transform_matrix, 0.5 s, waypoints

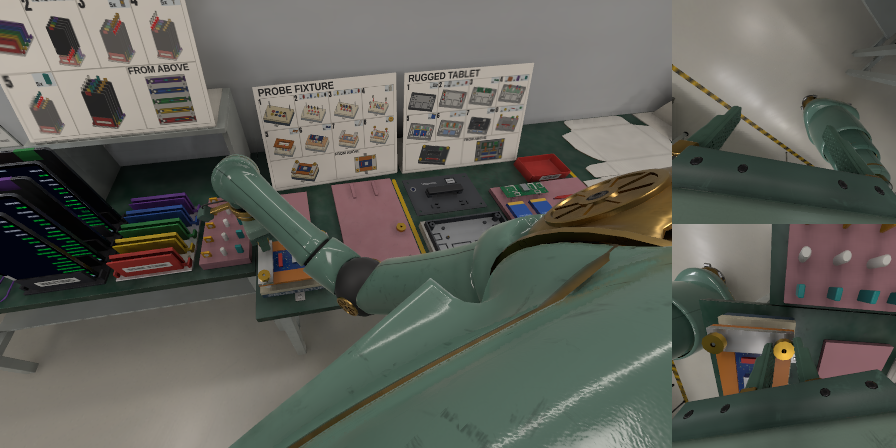R 500 -124 77, 0 -1 -100, 98 -19 0, 26. L 323 471 199, 0 0 -100, 0 -100 0, 110. Base. Head -38 53. Camera 114 -45 624, 47 -37 -80, -62 -79 0
right matrix: 0.189 0.982 0.003 0.500 0.982 -0.189 -0.005 -0.124 -0.004 0.004 -1.000 0.077; gripper: 0.026
left matrix: 1.000 0.001 -0.001 0.323 0.001 -1.000 0.000 0.471 -0.001 0.000 -1.000 0.199; gripper: 0.110
base: 0.000 0.000 0.000
head: -0.664 0.933

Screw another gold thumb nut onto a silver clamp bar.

right matrix: 0.974 0.225 -0.002 0.497 0.225 -0.974 0.001 -0.124 -0.002 -0.001 -1.000 0.075; gripper: 0.000
left matrix: 1.000 0.001 0.000 0.322 0.001 -1.000 0.000 0.470 0.000 0.000 -1.000 0.199
head: -0.662 0.933
